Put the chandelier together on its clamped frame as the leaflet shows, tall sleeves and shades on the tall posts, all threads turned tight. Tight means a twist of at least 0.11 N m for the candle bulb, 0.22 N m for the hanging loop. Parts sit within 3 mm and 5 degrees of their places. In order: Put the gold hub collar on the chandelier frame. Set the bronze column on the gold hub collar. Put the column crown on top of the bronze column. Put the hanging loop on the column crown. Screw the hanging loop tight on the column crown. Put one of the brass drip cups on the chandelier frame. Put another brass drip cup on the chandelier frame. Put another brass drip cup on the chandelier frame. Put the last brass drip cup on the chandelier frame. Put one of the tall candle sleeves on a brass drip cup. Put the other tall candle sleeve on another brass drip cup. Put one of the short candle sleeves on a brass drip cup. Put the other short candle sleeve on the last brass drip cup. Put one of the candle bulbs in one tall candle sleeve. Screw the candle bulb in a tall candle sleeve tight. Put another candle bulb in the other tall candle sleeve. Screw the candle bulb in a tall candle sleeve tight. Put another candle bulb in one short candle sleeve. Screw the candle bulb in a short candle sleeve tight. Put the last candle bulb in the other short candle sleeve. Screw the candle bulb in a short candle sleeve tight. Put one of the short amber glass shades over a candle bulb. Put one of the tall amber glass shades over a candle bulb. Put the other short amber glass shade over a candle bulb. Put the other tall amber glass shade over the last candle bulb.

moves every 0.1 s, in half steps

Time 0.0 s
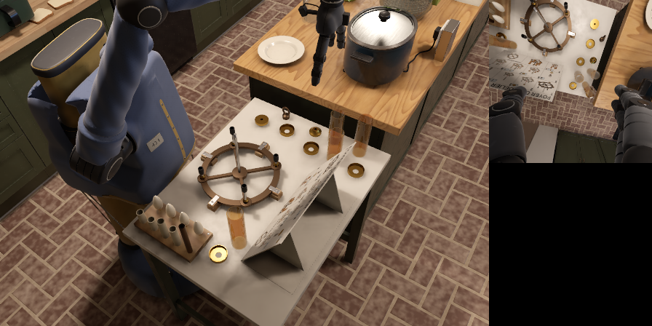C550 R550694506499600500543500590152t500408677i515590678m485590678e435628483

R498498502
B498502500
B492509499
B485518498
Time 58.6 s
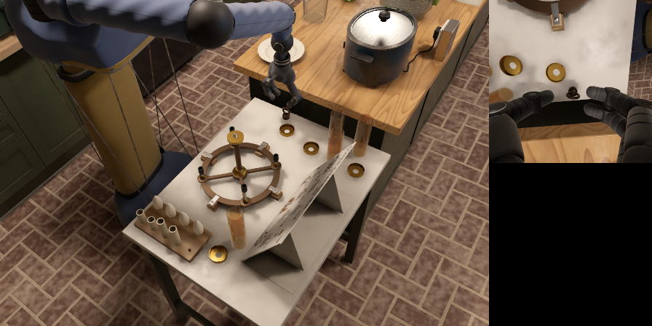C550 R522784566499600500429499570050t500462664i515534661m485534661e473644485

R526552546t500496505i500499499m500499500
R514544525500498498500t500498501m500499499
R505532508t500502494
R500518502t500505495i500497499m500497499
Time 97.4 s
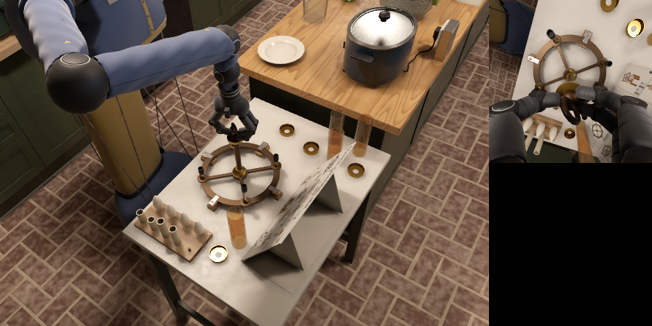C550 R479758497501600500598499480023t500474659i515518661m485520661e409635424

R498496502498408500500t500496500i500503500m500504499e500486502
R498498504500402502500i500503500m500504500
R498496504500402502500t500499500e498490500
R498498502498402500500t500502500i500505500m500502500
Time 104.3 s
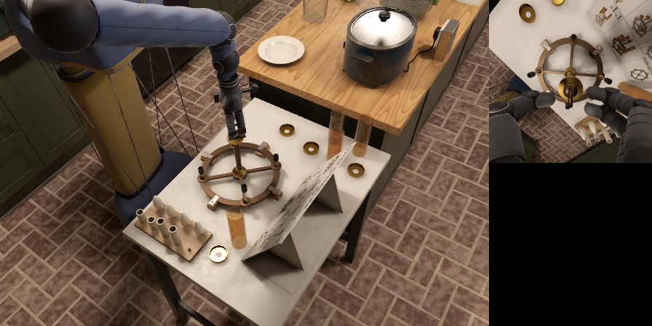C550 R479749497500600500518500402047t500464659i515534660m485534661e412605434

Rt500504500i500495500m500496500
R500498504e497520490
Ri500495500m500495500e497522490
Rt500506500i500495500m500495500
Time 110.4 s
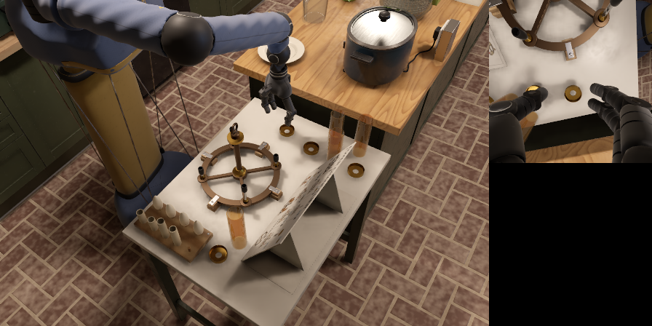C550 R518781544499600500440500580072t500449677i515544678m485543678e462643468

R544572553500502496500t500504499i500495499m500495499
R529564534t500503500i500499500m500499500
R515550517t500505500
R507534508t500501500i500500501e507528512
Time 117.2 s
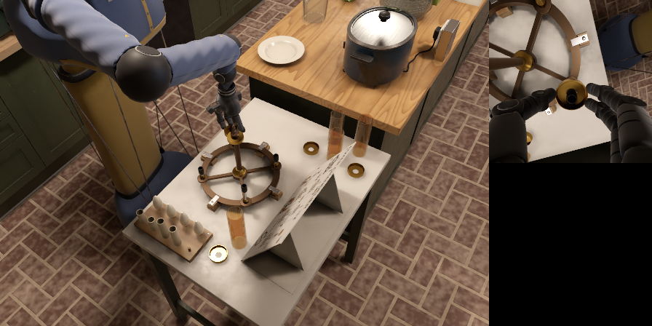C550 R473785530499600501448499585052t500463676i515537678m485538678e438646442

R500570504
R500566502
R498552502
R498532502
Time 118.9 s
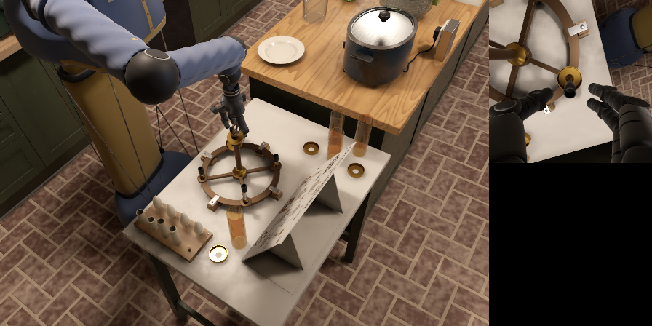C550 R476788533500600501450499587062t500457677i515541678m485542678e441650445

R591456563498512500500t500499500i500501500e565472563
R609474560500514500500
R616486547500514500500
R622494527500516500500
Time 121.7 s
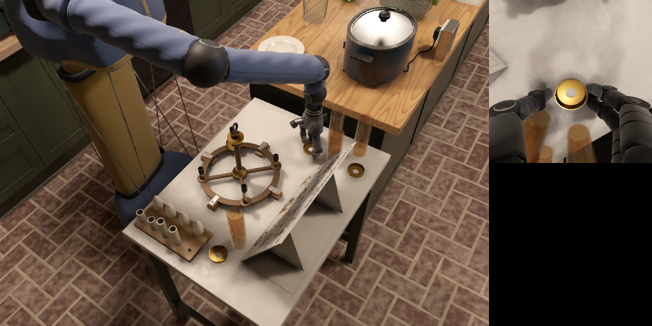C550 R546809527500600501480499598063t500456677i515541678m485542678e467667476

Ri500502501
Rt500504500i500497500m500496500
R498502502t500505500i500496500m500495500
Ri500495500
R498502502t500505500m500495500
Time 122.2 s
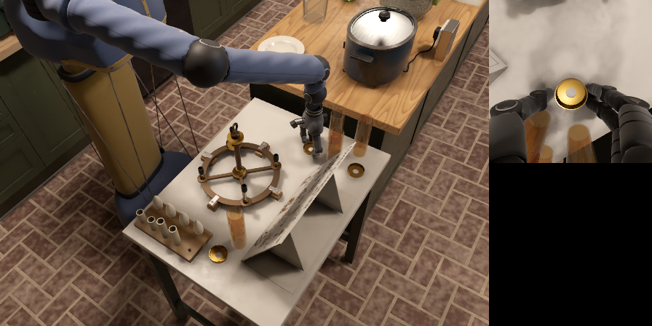C550 R546809527500600501480499598057t500460677i515540678m485539678e467667476

Rt500505500i500495500m500495500
Rt500501500m500495500
Ri500500501m500501500
Rt500504499i500499500m500498500
Rt500507498i500497499m500496499
Rt500508498i500495499m500494499
hold
R498500502
R498496502
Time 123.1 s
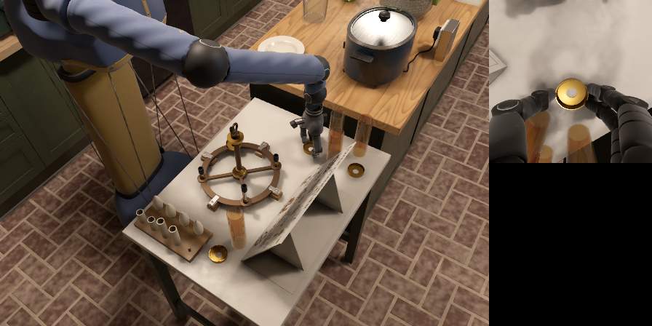C550 R546809527500600501480499598053t500463676i515538677m485538678e466667476

R498476502t500506499e502482502
R496450500
R481420489
R460406477500502500500
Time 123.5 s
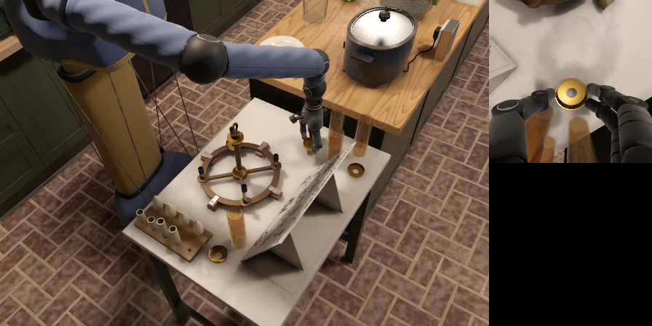C550 R545800526500600500480500598053t500463676i515538677m485538678e465660472

R441400460e455432431
R428404451
R418408446500502502500
R414416444
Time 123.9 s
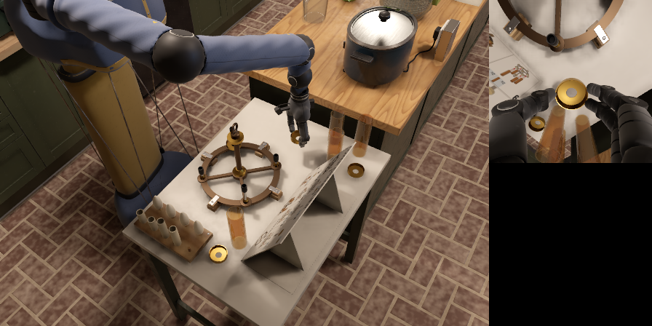C550 R531781516502600500481500598053t500463676i515538677m485538678e453646456

R416428444e427450429
R422444448500502504500e433462441
R437474459e446484454
R452504470e464504469
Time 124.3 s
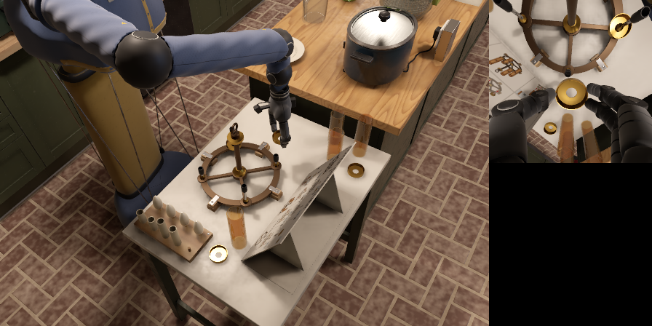C550 R515769505501600500482500598053t500463676i515538677m485538678e438637443

R473530484e485520485
R492540495
R500534502
R500518504500500500500
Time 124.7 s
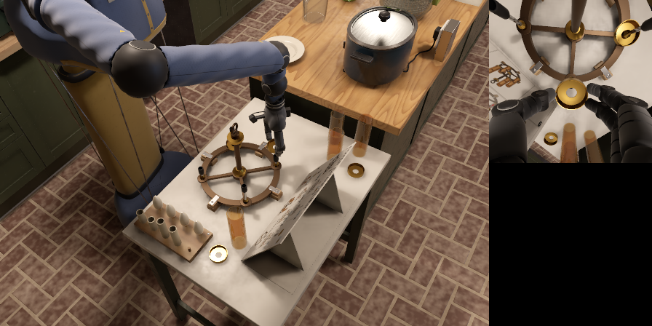C550 R512777502500600500483500598053t500463676i515538677m485538678e437642441

R498504502
hold
hold
hold
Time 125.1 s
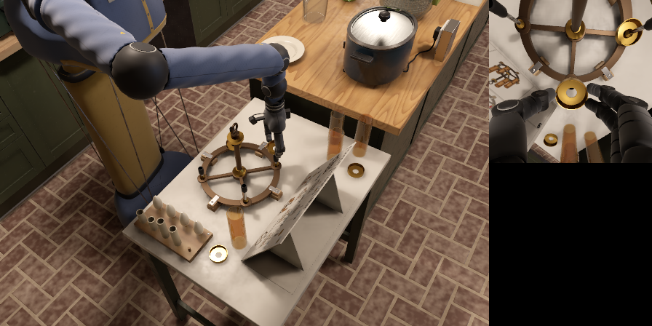C550 R512778502500600500483500598053t500463676i515538677m485538678e437642441

hold
R498514502502500500500
R496530500
R496540498
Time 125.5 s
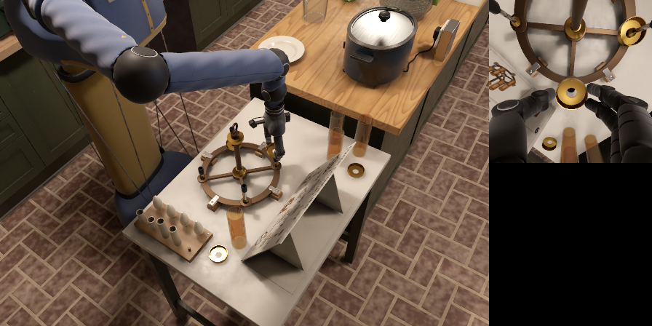C550 R511782502500600501482499598053t500463676i515538677m485538678e436645441

R500536500
R500526502
R498514504
R498504504
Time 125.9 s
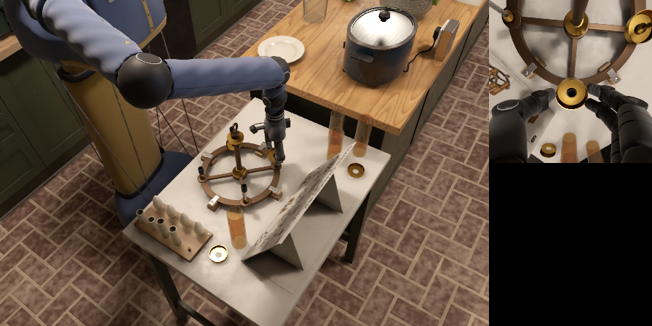C550 R512788502500600501483499598053t500463676i515538678m485538678e437649441

R498500502
hold
hold
R500518502e504514502
R500540502502500498500e506524504
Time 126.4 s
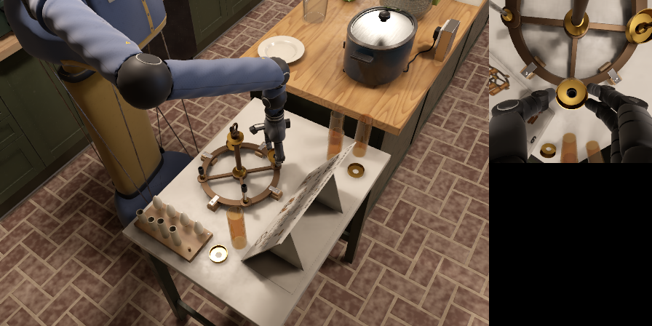C550 R512789502500600501483499598053t500463676i515538678m485538678e437650441

R500552502e504536504
R502544502
R498536504
R498516502
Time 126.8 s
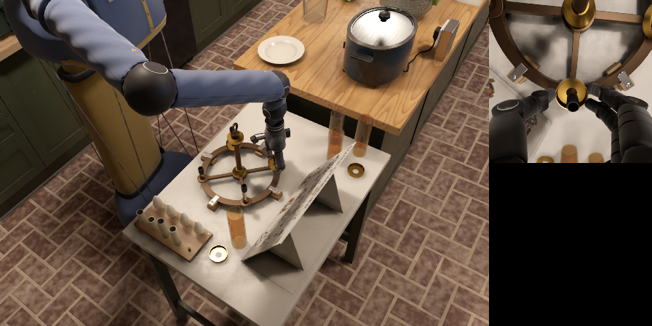C550 R512800502501600503483498598053t500463676i515538678m485538678e438657442

hold
hold
hold
hold
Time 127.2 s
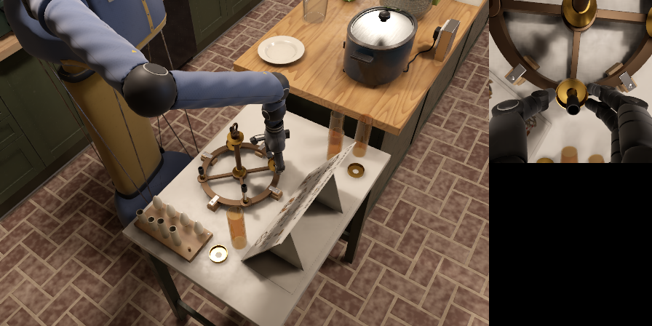C550 R512800502501600502483498598053t500463676i515538678m485538678e438657442

Rt500503500i500497500m500497500
Rt500499500i500499500m500499500
R500492502t500499500i500501500m500501500
R500488502t500497500i500503500m500503500
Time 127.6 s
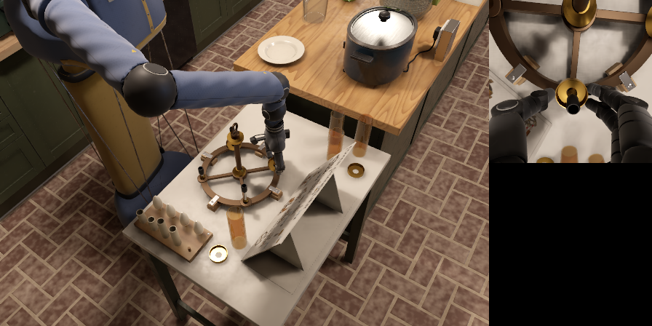C550 R512800502501600502483498598055t500461676i515539678m485539678e438657442

R500470502t500497500i500504500m500504500
R500450502500498500500t500497500
R506420496500490500500t500497500
R511400487498482502500e494430494
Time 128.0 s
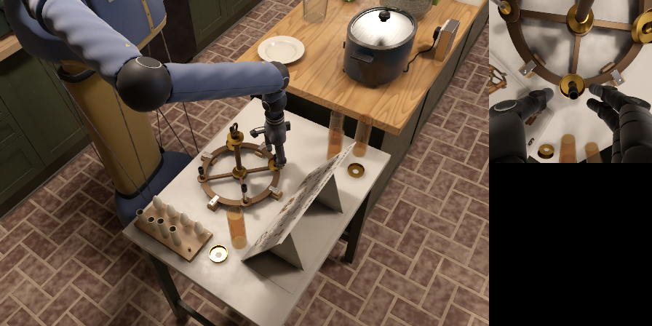C550 R512791501501600503480498598061t500458676i515542678m485542678e437651440

R526386472498474502500t500498500e496418500
R537388465498470502500e498420506
R549390458500468502500e501428510
R557392458500466502500e507430518
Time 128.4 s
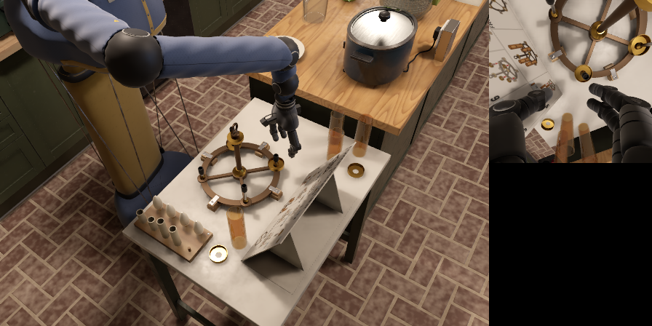C550 R521765493500600502457498590063t500456676i515542678m485542678e436634441

R565396459498466500500
R569402463498466500500
R578406470498464500500
R586412475498462500500
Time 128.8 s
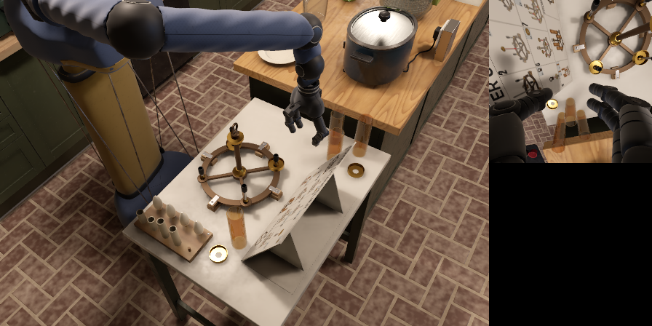C550 R537745485500600502435498576063t500456676i515542678m485542678e439621447

R597422487496462500500e562458574
R606436496496464500500e575468591
R613464514498464498500e586492602
R616496527498462498500
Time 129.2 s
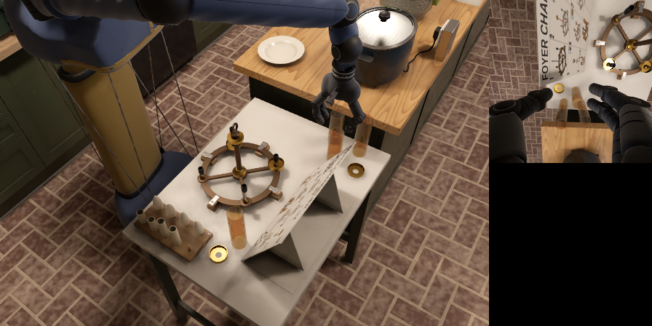C550 R560735484499600502417498556063t500456676i515542678m485542678e453614465

R605534538498462498500
R591568543496462498500
R569594541496464496500
R553608538498464496500e555606568
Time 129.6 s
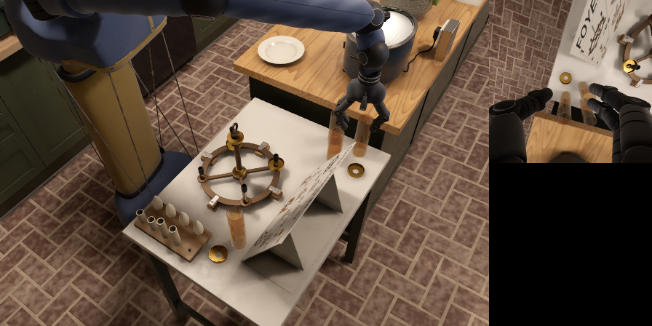C550 R577747491498600501406498534064t500456676i515542678m485542678e471625487

R534618532498464496500e542622549
R524624526498466496500e534622550
R518626521498468496500e528620550
R513622517498470496500e524618552
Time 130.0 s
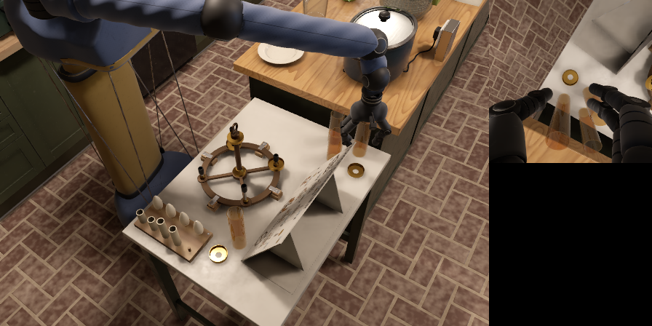C550 R584775497499600501400499506064t500456676i515542678m485542678e478647497

R505614514498474498500e516608553
R501598510498478498500e510600549
R496576504498484498500e505586542
R496556502498490498500
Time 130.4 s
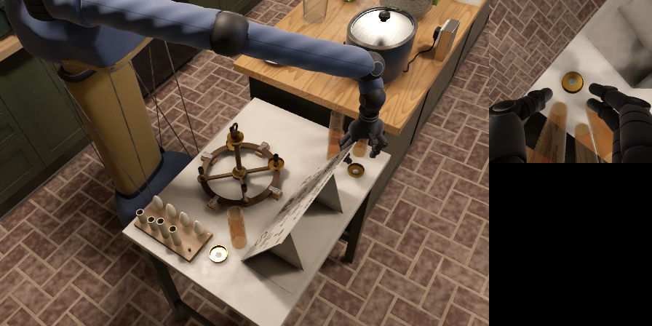C550 R585793498500600500400500492064t500456676i515542678m485542678e480665505

R496538500
R496520504
R496506504500500498500
hold
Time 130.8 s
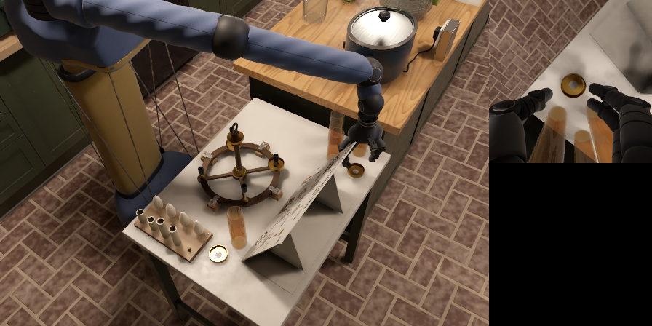C550 R585798498500600500400500490064t500456676i515542678m485542678e481670507

hold
hold
hold
hold
R490496503
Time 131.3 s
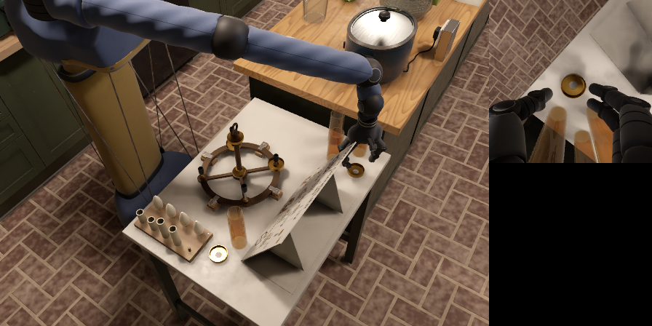C550 R585798498500600500400500490064t500456676i515542678m485542678e480670507

hold
hold
hold
hold
R492518501500500502500
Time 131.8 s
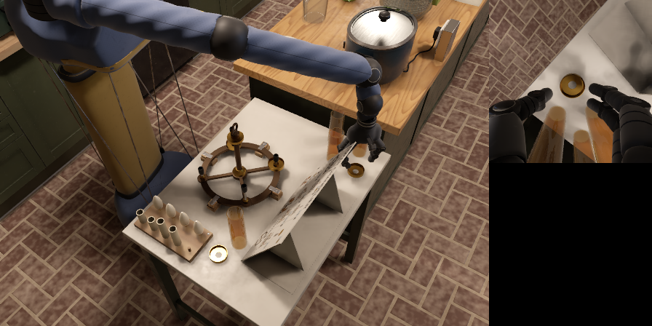C550 R584798498500600500400500490064t500456676i515542678m485542678e480669505

R490538499
R492548501
R496542500500500500500
R494532502
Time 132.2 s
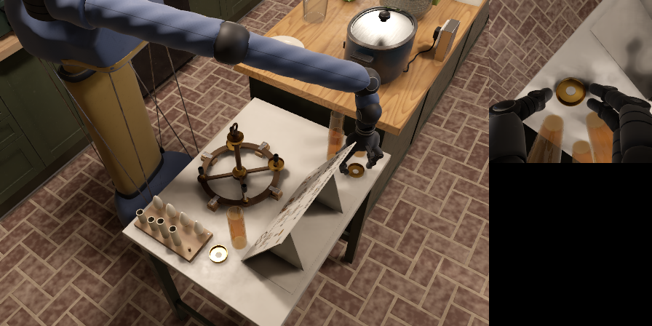C550 R584807497499600501400499490064t500456676i515542678m485542678e481679513

R494516504
R494502500
hold
hold
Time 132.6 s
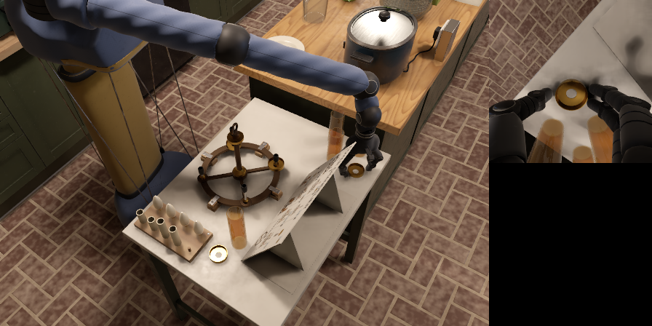C550 R584809497499600501400499490064t500456676i515542678m485542678e481682516

Rt500504500i500496500m500496500
Rt500505500i500495500m500495500
Rt500505500
Rt500505500i500495500m500495500
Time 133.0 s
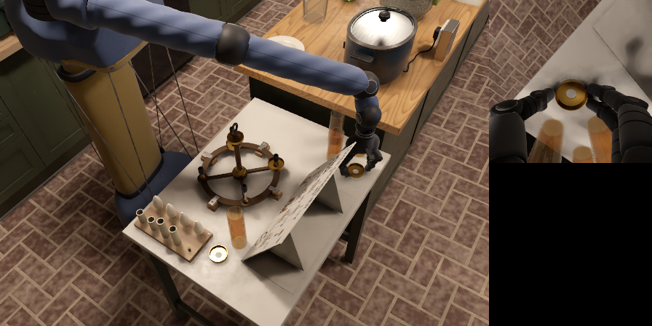C550 R584809497499600501400499490055t500461677i515538678m485539678e481682516

Rt500505500i500495500m500495500
Rt500499500m500500501
Rt500502500i500499500m500499500
Rt500505499i500498499m500496499
Rt500509498i500496499m500495499
Rt500508498
R492494505m500494499
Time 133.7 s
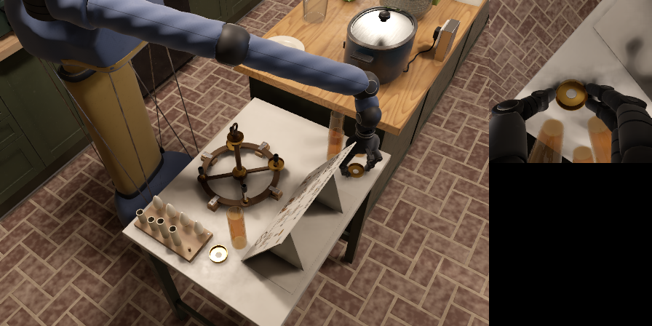C550 R584809497499600501400499490052t500463676i515536678m485538678e481682516

R492474505t500507499i500495499
R492448503
R488410499
R482384499
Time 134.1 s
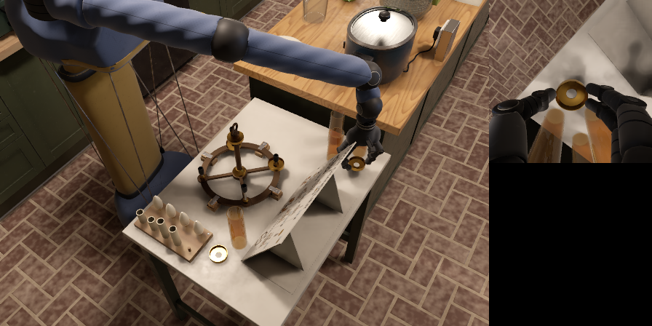C550 R584800498500600500400500490052t500463676i515536678m485538678e480671506

R473366494
R465368493
R455374487
R443380484
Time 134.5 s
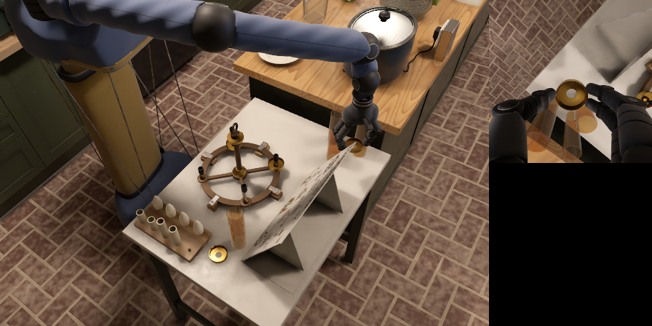C550 R578773495501600500400500490052t500463676i515536678m485538678e473648486

R428388479
R414398474
R401414469
R393426466
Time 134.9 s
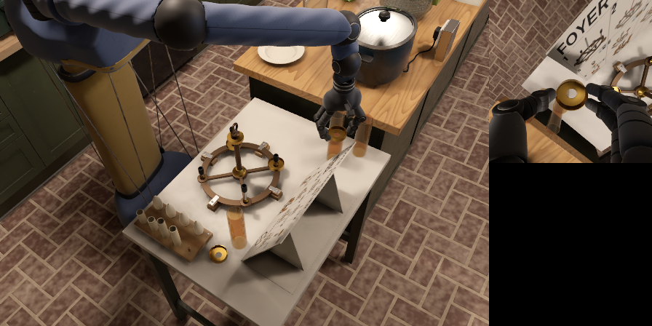C550 R558750489501600500400501490052t500463676i515536678m485538678e459630465

R385444465
R381458463e416462420
R375474459
R373484459
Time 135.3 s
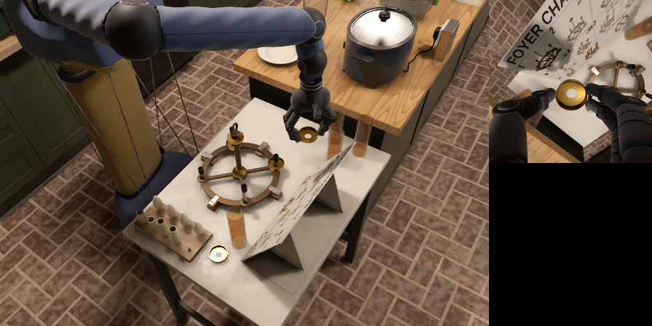C550 R537743482501600500400501490052t500463676i515536678m485538678e438621446

R373498459
R375508459500502504500
R375522459
R377532461e407516443
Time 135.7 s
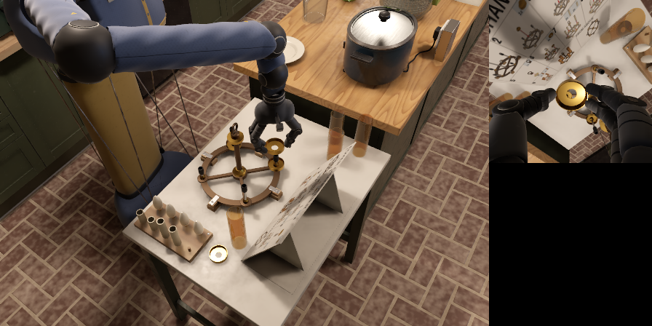C550 R507745472500600500400500491052t500463676i515536678m485538678e417621431

R381544463
R389554466
R410568473
R436572481
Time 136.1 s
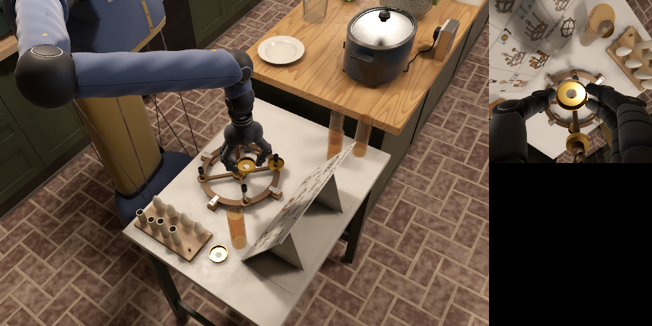C550 R486758465500600500400500491052t500463676i515536678m485538678e399627421

R469566492e491538491
R490554499500500502500e508526499
R500534502e510520501
R498518504
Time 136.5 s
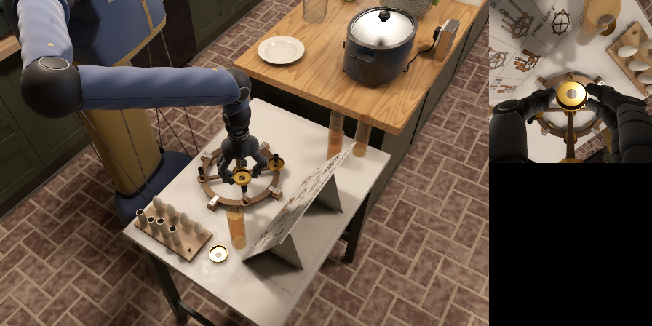C550 R484769464498600500400498491052t500463676i515536678m485538678e399633420

R498504504
hold
R498496502
hold
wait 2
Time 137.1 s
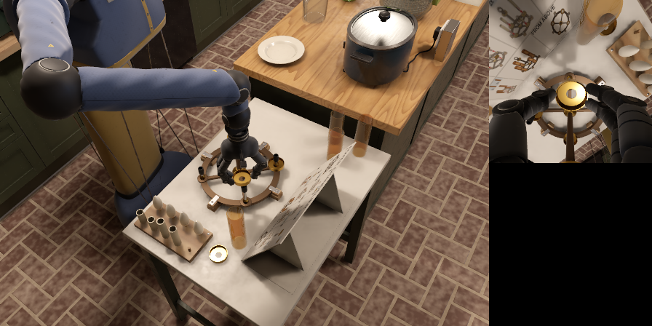C550 R484769464499600500400499491052t500463676i515536678m485538678e399634420

hold
R500496504
R502496504
hold
R502496502
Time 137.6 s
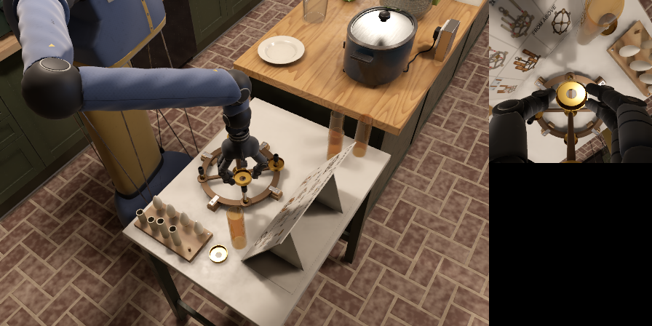C550 R484769464499600500400499491052t500463676i515536678m485538678e399634420

R500496502
hold
R498502502
R502518502500500498500
